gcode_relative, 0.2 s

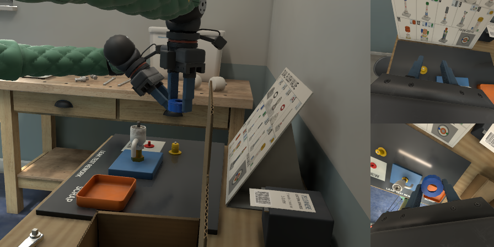R 723 -184 212, 0 0 -100, 47 -88 0, 50. L 716 40 157, 72 -22 -66, -30 -95 0, 44. Base. Camera 669 -1022 396, 8 96 -26, 100 -7 5

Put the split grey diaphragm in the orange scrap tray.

T1 G91 G1 X0.0 Y-0.3 Z-0.1 A0.0 B0.0 C0.0 S40.1
T2 G91 G1 X-31.5 Y-31.6 Z9.9 A0.0 B0.1 C-3.9 S43.8
